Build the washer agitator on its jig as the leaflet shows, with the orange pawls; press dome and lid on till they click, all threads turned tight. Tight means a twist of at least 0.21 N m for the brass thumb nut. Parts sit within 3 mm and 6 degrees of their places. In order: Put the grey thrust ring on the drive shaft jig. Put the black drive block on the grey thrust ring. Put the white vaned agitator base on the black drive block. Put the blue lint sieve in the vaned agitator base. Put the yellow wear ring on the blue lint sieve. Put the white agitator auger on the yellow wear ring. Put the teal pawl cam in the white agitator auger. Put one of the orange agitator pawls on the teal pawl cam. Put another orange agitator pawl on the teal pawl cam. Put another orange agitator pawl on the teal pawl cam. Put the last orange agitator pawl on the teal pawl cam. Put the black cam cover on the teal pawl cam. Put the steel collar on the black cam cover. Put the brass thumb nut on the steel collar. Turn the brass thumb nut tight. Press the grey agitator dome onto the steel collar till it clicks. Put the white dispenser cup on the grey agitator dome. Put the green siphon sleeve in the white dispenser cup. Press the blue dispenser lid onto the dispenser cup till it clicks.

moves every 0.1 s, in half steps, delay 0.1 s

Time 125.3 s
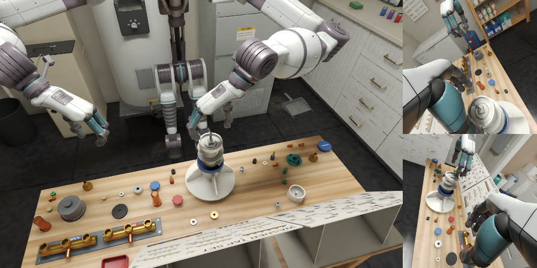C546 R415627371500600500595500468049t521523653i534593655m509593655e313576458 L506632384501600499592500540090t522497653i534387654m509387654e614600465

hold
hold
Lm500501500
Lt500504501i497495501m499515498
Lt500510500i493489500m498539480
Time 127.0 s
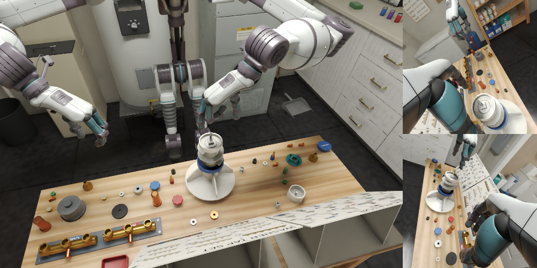C546 R415627371500600500595500468049t521523653i534593655m509593655e313576458 L516626387500600500591500541064t522501653i522388655m509446593e620597472

L594540527504496501500t500489500i500510497
L591552524504494501500t500490499i500509493e543494580
L587558523506494501500t500490494e537492577
L585558522506494501500t501492493i500502497
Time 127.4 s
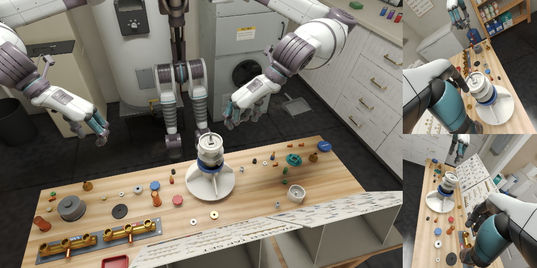C546 R415627371500600500595500468049t521523653i534593655m509593655e313576458 L534635392499600502590500544046t522489653i522400650m509446593e627596484

L585560524504494501500t500493501i501508497m500500498
L585564524503494503500t499504505i500501498m499500500
L583566522503494503500t499503501i500500497
L581568521504494501500t501499493m500500501
